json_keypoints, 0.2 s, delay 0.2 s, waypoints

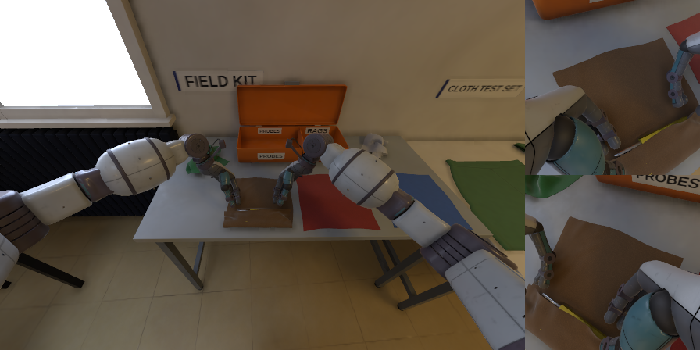R 641 -64 863, -72 36 -60, 69 21 -70, 20, tips 21 38 153, 30 78 155, 6 78 154. L 635 110 863, -73 -36 -59, -68 21 71, 20, tips 21 -38 154, 30 -78 155, 6 -78 154. Base. Head 0 45. Camera 197 0 1446, 71 0 -71, 0 -100 0
{"right": {"points": [726.4, -107.8, 935.1, 626.8, -68.4, 877.3, 654.3, -60.0, 849.4], "thumb": [21.4, 37.6, 153.0], "index": [30.1, 77.8, 154.6], "middle": [5.7, 78.5, 154.2]}, "left": {"points": [722.4, 153.0, 933.6, 621.9, 113.9, 877.3, 648.7, 105.4, 849.4], "thumb": [21.2, -38.1, 153.6], "index": [29.9, -77.9, 155.0], "middle": [5.8, -78.3, 154.4]}, "base": [0.0, 0.0, 0.000], "head": [0.001, 0.786]}

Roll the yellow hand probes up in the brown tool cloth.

{"right": {"points": [743.8, -109.7, 939.8, 644.7, -70.3, 881.2, 672.4, -62.0, 853.6], "thumb": [21.5, 38.3, 153.1], "index": [30.1, 77.9, 154.6], "middle": [5.7, 77.7, 154.2]}, "left": {"points": [740.0, 153.2, 937.9, 639.8, 113.9, 881.3, 666.8, 105.4, 853.4], "thumb": [21.4, -39.0, 153.5], "index": [29.9, -77.2, 155.0], "middle": [5.9, -78.4, 154.4]}, "base": [0.3, -0.1, 0.000]}
